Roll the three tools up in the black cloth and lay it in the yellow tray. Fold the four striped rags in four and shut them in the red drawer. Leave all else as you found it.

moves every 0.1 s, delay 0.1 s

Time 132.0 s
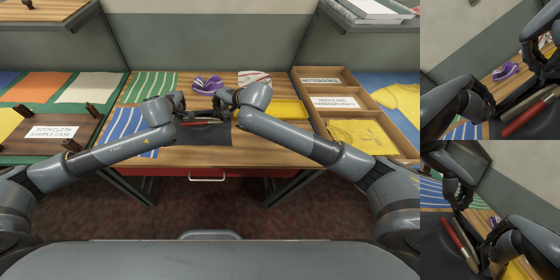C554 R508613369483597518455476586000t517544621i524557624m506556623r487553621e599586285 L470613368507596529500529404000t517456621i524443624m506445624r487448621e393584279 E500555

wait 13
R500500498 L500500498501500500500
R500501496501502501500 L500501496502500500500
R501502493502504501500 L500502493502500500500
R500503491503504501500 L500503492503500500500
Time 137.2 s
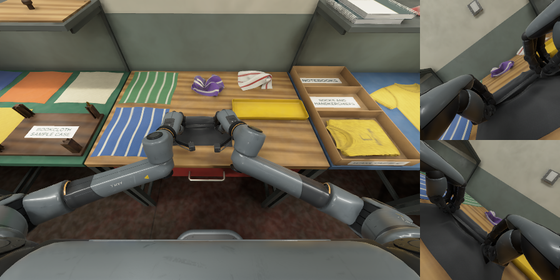C554 R508624356483591537475460588000t517544621i524557624m506556623r487553621e596602266 L470624355507591542500542409000t517456621i524443624m506445624r487448621e390591266 E500555

R500500501493502498500 L500500501493500500500
R500500502491504498500 L500500502490500500500
R499500502490505498500 L500499503488500500500
R499501502489504497500 L500499502488500500500
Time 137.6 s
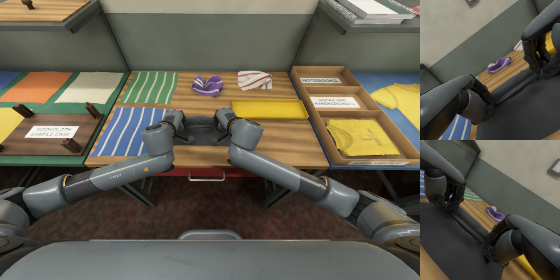C554 R508624356486595527479470593000t517544621i524557624m506556623r487553621e595601270 L470625356507595530500530405000t517456621i524443624m506445624r487448621e390590269 E500555

R499500503488504497500 L500500502488500500500
R499500503489505498500 L500500503488500500500
R499500504490506498500 L500500504489500500500
R499500506490505498500 L500499504490500500500e502491513
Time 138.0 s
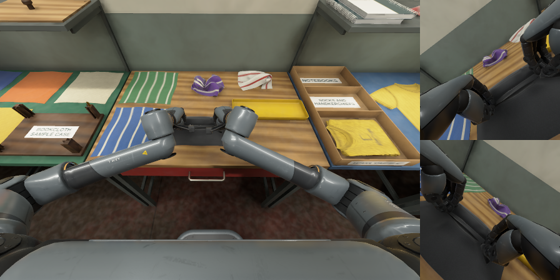C554 R508624357491599512485487598000t517544621i524557624m506556623r487553621e590600277 L471625356507599512500512401000t517456621i524443624m506445624r487448621e391587274 E500555

R499500507492504499500 L500499506493500501500
R500501507495504499500m500497499 L500500508495500500500
R500501508496503499500 L500501508496500500500
R499502508497502500500 L500501508
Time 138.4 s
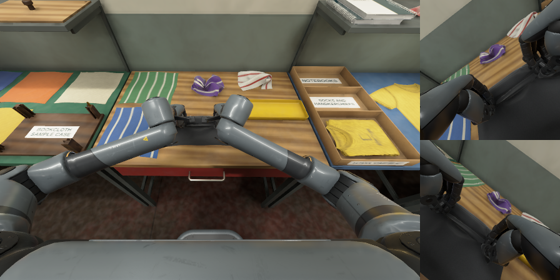C554 R508624360493600502491497600000t517544621i524557624m506556623r487553621e586599282 L471624359507600502500502400000t517456621i524443624m506445624r487448621e393584280 E500555

R500502508 L501502508498500500500
R500502507499501500500 L501502507
R499503506 L500502505
R499502504 L500502504
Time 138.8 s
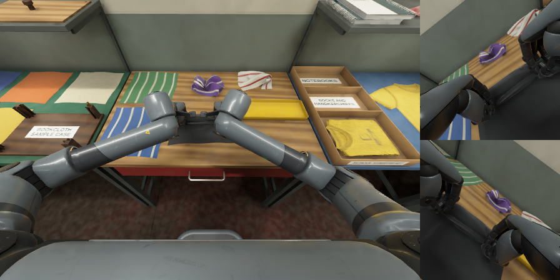C554 R508624363493600500493500600000t517543621i524557624m506556623r487553621e584598285 L471624362507600500500500400000t517456621i524443624m506445624r487448621e395584282 E500555

R500502503
R500503502
hold
Rr500499500
hold
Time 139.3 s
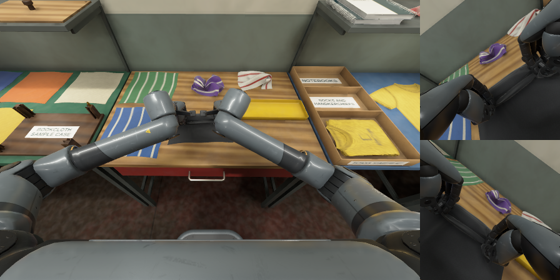C554 R508624363493600500493500600000t517543621i524557624m506556623r487553621e583598286 L471624362507600500500500400000t517456621i524443624m506445624r487448621e395584283 E500555

hold
hold
hold
hold
hold
hold
hold
hold
hold
hold
hold
hold
hold
hold
hold
hold
hold
hold
hold
hold
hold
hold
hold
hold
hold
hold
hold
hold
hold
hold
hold
hold
hold
hold
hold
Rt502511496
hold
hold
Ri499489496
hold
Rm500497499
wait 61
Rt502509497i499491497 Lt501491497i499508498m500503499
Rt502508497m500498499 Lt501493497
Rt502507498i499493497 Lt501494498i499506498m500502499
R500502500t501501500i500497499m500501500r500503500 L500502500t501500500i500503499m500499500r500497500
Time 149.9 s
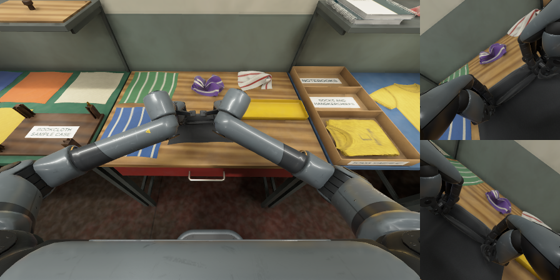C554 R508624363493600500493500600000t516543621i524556625m506555623r487552621e583598286 L471624362507600500500500400000t517456621i524444624m506445624r487448621e395584283 E500555

Rt501492502i500504500m500505501r499509500 L500502499t500509502i500497500m500494501r499492500
R500502499t500490502i501506500m500506501 L500502499t500511502i500495500m500493501r499492500
Rt500488502i501507501m500508502r499508500 L500501498t500511501i501494500m500492501r499493500
R500501499i501506501m500509502r499506500 L500501498t500508500i501494500m500491501r499494500
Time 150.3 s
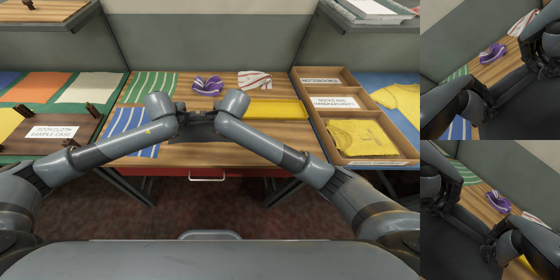C554 R508624363493600500493500600008t517535623i525560624m506558623r486560621e583598285 L471624362507600500500500400008t517465623i525440624m506441624r486440621e395584282 E500555

R500499498t500495500i500505500m500509501 L500498498t500505500m500492501
R501495498500501500500t500497500i500504500m500508501r500503500 L500495498t500504500i500497500m500492501r500496500
R501490498m500506500r500502500 L500491498i500498500m500494501r500497500
R501487498m500501500 L499488498500500501500m500499500
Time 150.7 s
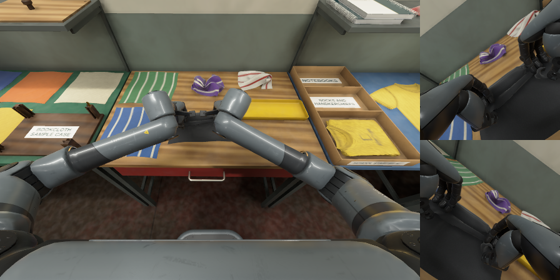C554 R508622362493600500494500600023t517528624i525566625m506569625r486565621e583598285 L471623360507600500500500400022t517472623i525435624m506431625r486435621e394584282 E500555

R502488497500501499500t500497500i500503500r500503500 L499488496500500502500t500503501i500497501r500497500
R503491494500502498500e503496504 L499491494500500502500m500501500
R504496489500502497500t500495500i500504500m500502500r500505500e504498500 L498496489500500502500t500505500i500495500m500498500r500496500
R505502483500502497500e505502494 L498501483500500502500
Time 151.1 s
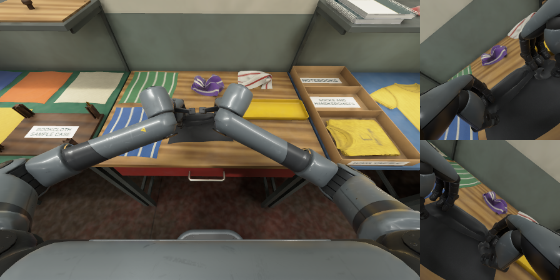C554 R509617360495600500496500600027t517525624i526569625m506569625r485568621e584597286 L470618358505600500500500400027t517475624i525432625m506431625r485431621e394582282 E500555

R506506481500503497500t500496500i500504500m500504500r500504500 L498505481500500503500t500504500i500496500m500497500r500497500
R505507481t500497500 L499507481t500503500i500497500m500497500r500497500
R504507484500502498500t500497500i500503500m500503500r500503500 L499507484500500502500t500503500i500497500m500497500r500497500
R503506489 L499506488
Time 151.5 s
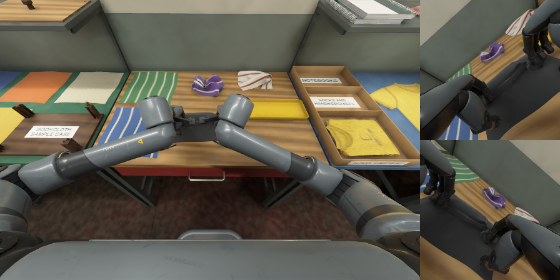C554 R511620352499600500499500600036t517521624i526573625m506573625r485573621e586599282 L469620350501600500500500400036t517479624i526427625m506427625r485427621e391583279 E500555

R502504494 L499504494
R501502498 L500502497
hold
R500500500 L500500500
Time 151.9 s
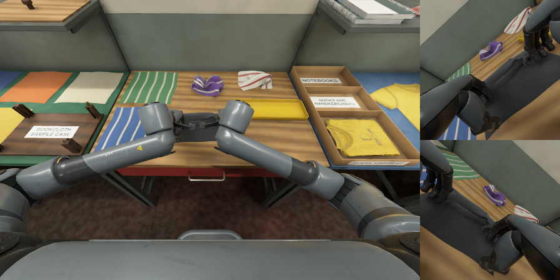C554 R512621349500600500500500600038t517520624i526574625m506574625r485575621e587600280 L469622348500600500500500400039t517481624i526426625m506426625r485426621e390583277 E500555

hold
R500500500
R500502500 L500502501
R500504501 L500504501
R500506502 L500506501e500498501
R500507502 L500507502
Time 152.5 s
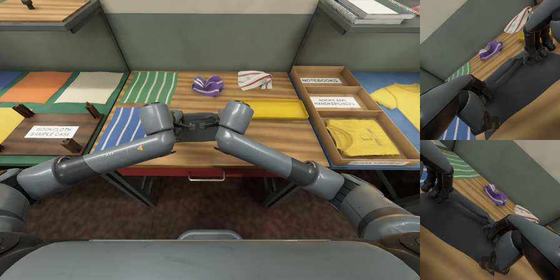C554 R512622349500600500500500600038t517520624i526574625m506574625r485575621e587600280 L469623348500600500500500400039t517481624i526426625m506426625r485426621e391584277 E500555

R500507502 L500508502
R500506501 L500507501
R500505501 L500505501
L500503501
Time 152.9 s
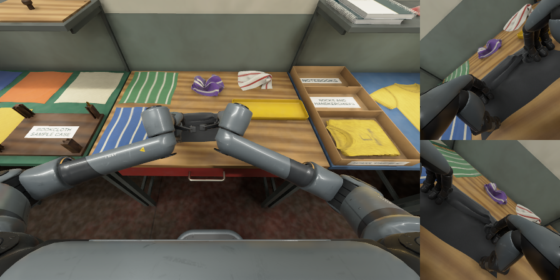C554 R512625350500600500500500600038t517519624i526574625m506574625r485575621e587600279 L469626349500600500500500400039t517481624i526426625m506426625r485426621e391584277 E500555

R500502500
hold
hold
R500502501t501504500i500498500m500499500r501494500 Lt500496500i500502500m500501500r500505500
R500502502t501509499i500495499m500497499r501493500 L500503501t501489498i500506499m500503499r501506500
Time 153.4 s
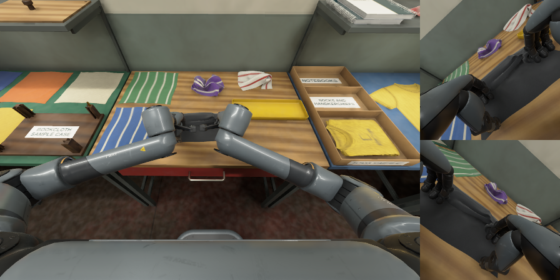C554 R512626351500600500500500600038t516519624i526574625m506574625r485575621e587600280 L469626349500600500500500400039t517482624i526426625m506426625r485426621e391584277 E500555

R500502502t501515497i499492498m500495499 L500503502t502481496i499509498m500505498
R500502502t502520495i499489498m500494499r500497500 L499503503t502480496i499510498m500506499r500503500
R500501502t501516496m500494499r500498500 Li499508499m500505500r500503500
R500500502i499493499m500495499r500497500 L500501501t500492498i500506499m500505500r500504500
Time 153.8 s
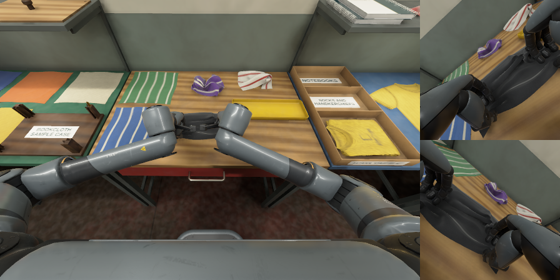C554 R512626351500600500500500600013t518537620i525564623m506569624r486567621e587600280 L469626350501600500500500400012t518463620i525436623m506432623r486432621e391584277 E500555

Rt500506499i500495499m500495499r500496500 L500501501t500495499i500505499m500505500r500504500
R500500501t500504499i500495499m500496499r500495500 Lt500495499i500505499m500504499r500504500
R500500502t500504499m500496500r500496500 L500501501t500496499i500504499m500504499r500504500
Rt500504499i500496499m500497500r500496500 L500501501t500496499i500504500m500503500r500504500
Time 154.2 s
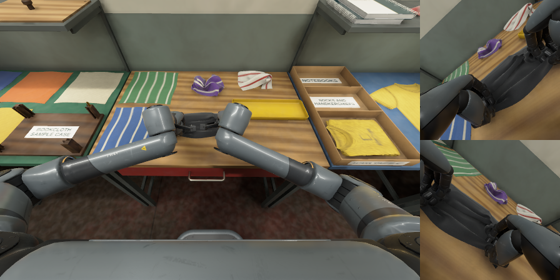C554 R512626352500600500500500600000t518544619i525558622m506563622r486563621e587600280 L469626350500600500500500400000t518456619i525442622m506438622r486437621e391584277 E500555

R499500501i500495499m500497500 L500500501m500503500r500503500
R500500501t501505499m500497500r500497500 L500500501t500497499i500503499m500503500r500503500
R500500502i500494499 L500501502t501496499i500504499m500503500r500503500
R500500502t501506498m500498500r500498500 L500500502i500504499
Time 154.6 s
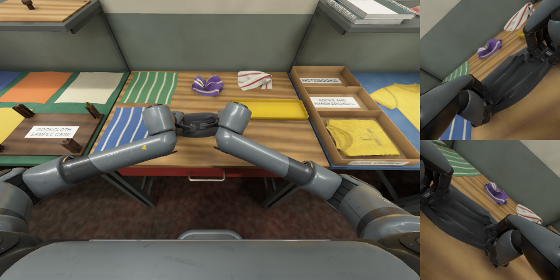C554 R512626352500600500500500600000t518545620i525558623m506559623r486559621e587600280 L469626351500600500500500400000t518454618i524444622m506442622r486441621e391584278 E500555

Rt501507498i499493498m500498500r500498500 L500500502t501496499m500502500r500502500
R500500502i499492498m500498500r500498500 Lt501495499i500505499m500502500r500502500
Rt501508497m500498499r500498500 L500501502
R500501502t501509496i499491497m500497499r500498500 Lt501494498i500506498m500502500r500502500
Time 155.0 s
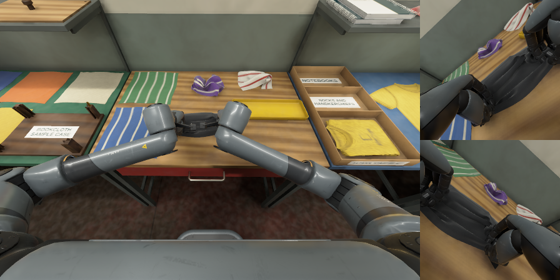C554 R512626353500600500500500600000t518544620i524558624m506557623r487556621e587600281 L469626352500600500500500400000t517454619i524444623m506444623r487444621e392584278 E500555

Rr500498500 Lt501493498i499506498m500502500
hold
Lt502493497i499507498m500502499r500501500
Lt502492497r500502500
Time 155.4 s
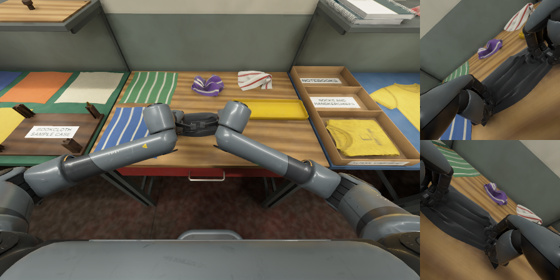C554 R512626354500600500500500600000t518544620i524557624m506556623r487554621e586600281 L469626352501600500500500400000t517454620i524445623m506445623r487446621e392584278 E500555

hold
Lm500502500
Li499508498
Li499508497
Lt502491496m500502499r500501500
Li499508497m500503499
hold
hold
hold
Lt502490496
hold
hold
hold
Lr500501500
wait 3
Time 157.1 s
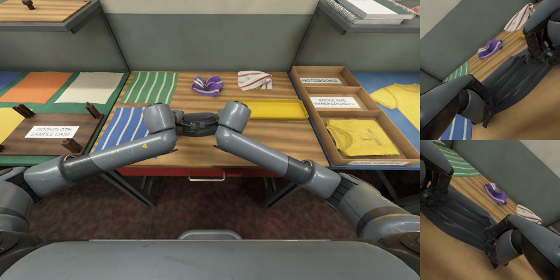C554 R512626354500600500500500600000t518544620i524557624m506556623r487554621e586600281 L469626352501600501500501400000t517454620i524446624m506447623r487449621e392584278 E500555

R500499501499500500500 L500500501499500501500
R500496502498500500500 L500497502497500501500
R500492503496500500500 L500493504496500500500i499509497
R500490504495500500500 L500490505496500500500
R500489505494500500500 L499489506494500500500
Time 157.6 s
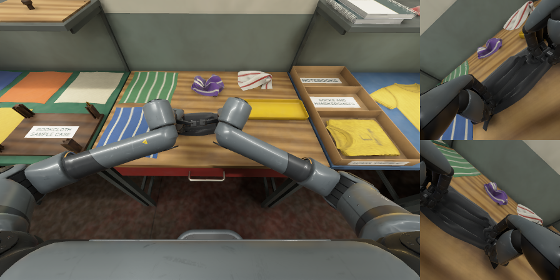C554 R512624354500600497500503600000t518544620i524557624m506556623r487554621e586599282 L469625352500600497500497400000t516453620i524445624m506447623r487449621e392583280 E500555

R500488507493500500500 L500489507493500500500i499509496
R500490509492500499500 L500489509492500500500
R500490510492500500500 L500490510491500500500
R500491510491500500500 L500491511491500500500
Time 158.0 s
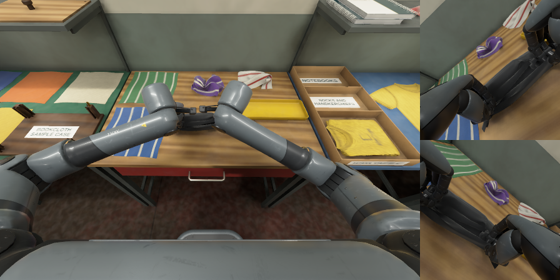C554 R512620357500599486500514599000t518544620i524557624m506556623r487554621e582597288 L469620355500599487500487401000t516453620i524446624m506447623r487449621e395581285 E500555

R500493511491500500500 L500492511491500500500
R500494513491500500500 L500494513491500500500
R500495513490500500500 L500495514490500500500
R500497514490500500500 L500497514490500500500
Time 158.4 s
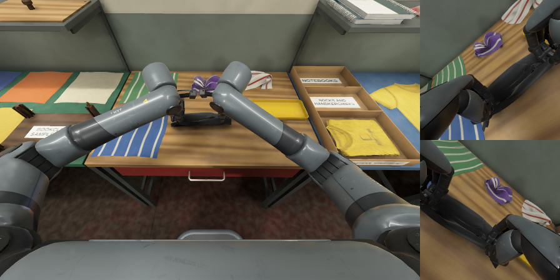C554 R512616361500596473500527596000t518544620i524557624m506556623r487554621e577593294 L469617360500596473500473404000t516453620i524446624m506447623r487449621e399578292 E500555

R500499514490500500500 L500499514490500500500
R500500514489500500500 L500500513489500500500
R500501513489500500500 L500501514489500500500
R500502513490500500500 L500501514490500500500
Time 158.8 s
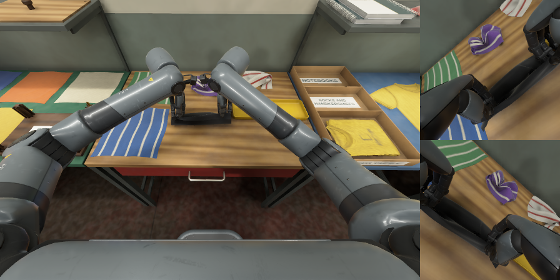C554 R512615367500590457500543590000t518544620i524557624m506556623r487554621e571588300 L469616365500590457500457410000t516453620i524446624m506447623r487449621e406575299 E500555

R500502513490500500500 L500502514490500500500
R501502513490500500500 L500502513490500500500
R500503513490500500500 L500503512490500500500m500502499
R500504512490500500500 L500504512490500500500
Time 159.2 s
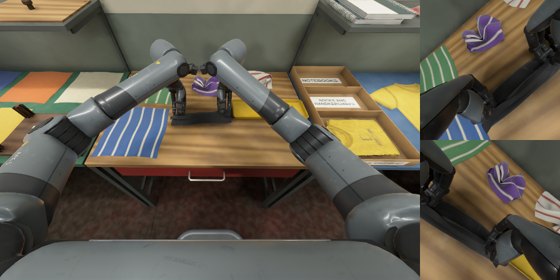C554 R512616372500582443500557582000t518544620i524557624m506556623r487554621e563581306 L469617371500582443500443418000t516453620i524446624m506448623r487449621e415572305 E500555

R500505511491500500500 L500505511491500501500t501505504i500503501m500502502r500503500
R499504508493500500500 L501504508493501501500m500502502r500499500
R500503505496500500500 L501503505496501500500t500504501i500502499m500499500
L500501502498500500500t501495498i499507497m500503498
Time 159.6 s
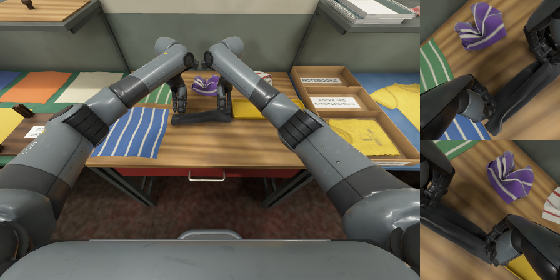C555 R512618376500573431500569573000t518544620i524557624m506556623r487554621e554573311 L469618375500573432500432427000t517456623i524445626m506448625r487451621e426568310 E500555

R500500500 Lt500498499i500505498m500502499
Lt501498500
hold
R500500500 L500500500
